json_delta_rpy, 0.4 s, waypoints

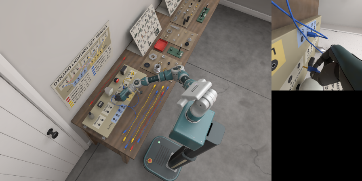R 605 -84 52, 80 23 -56, -25 97 5, 1, tips 16 35 124, 16 58 125, 7 44 65, -10 43 57, -21 41 52. Base. Camera 161 444 1482, 21 -41 -89, -87 -49 2

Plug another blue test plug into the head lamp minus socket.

{"arm": {"position": {"x": 0.4, "y": 1.3, "z": -10.2}, "rotation": {"roll": -0.2, "pitch": -0.4, "yaw": 0.0}, "thumb": {"thumb_x": 0.9, "thumb_y": 6.6, "thumb_z": -2.0}, "index": {"index_x": 1.0, "index_y": -6.4, "index_z": -2.1}, "middle": {"middle_x": 0.0, "middle_y": 0.0, "middle_z": 0.2}, "ring": {"ring_x": -0.1, "ring_y": 0.1, "ring_z": -0.1}, "little": {"little_x": 0.4, "little_y": -0.1, "little_z": 0.0}}}
